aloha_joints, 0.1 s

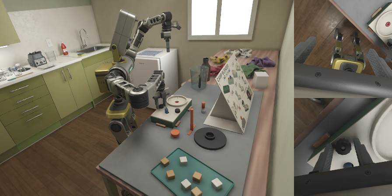R joints 93 55 -93 134 -89 88 -45, 313 -174 1022, 0 0 -100, 82 57 0, 44. L joints 151 30 -118 90 -40 99 -129, 376 146 1311, 0 0 -100, 0 -100 0, 110. Torso joints 476. Base. Camera 383 -1108 1589, -15 87 -47, 99 10 -12
[2.636, 0.521, -2.061, 1.566, -0.695, 1.731, -2.258, 1.00, 1.620, 0.953, -1.622, 2.332, -1.556, 1.542, -0.792, 0.40, 0.476, 0.000, 0.000, 0.000]

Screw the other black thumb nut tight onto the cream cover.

[2.636, 0.523, -2.062, 1.571, -0.696, 1.728, -2.257, 1.00, 1.607, 0.951, -1.612, 2.332, -1.561, 1.547, -1.297, 0.40, 0.477, 0.000, 0.000, 0.000]
